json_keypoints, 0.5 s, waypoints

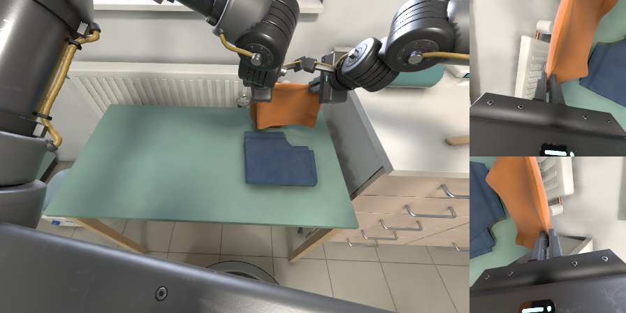R 658 -110 211, 66 26 -70, 70 13 71, 7. L 633 34 211, 71 0 -70, -70 -14 -70, 7. Base. Camera 123 14 562, 57 11 -81, 19 -98 0
{"right": {"points": [578.6, -141.7, 295.2, 648.6, -111.9, 201.4, 667.4, -108.2, 220.5]}, "left": {"points": [547.4, 34.3, 295.6, 623.2, 32.0, 201.7, 641.8, 35.7, 220.4]}, "base": [0.0, 0.0, 0.000]}

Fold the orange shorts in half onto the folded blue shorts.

{"right": {"points": [574.9, -143.2, 269.5, 645.5, -113.3, 176.3, 663.7, -109.8, 194.9]}, "left": {"points": [543.5, 33.5, 269.2, 619.8, 31.3, 175.7, 637.7, 34.9, 193.7]}}
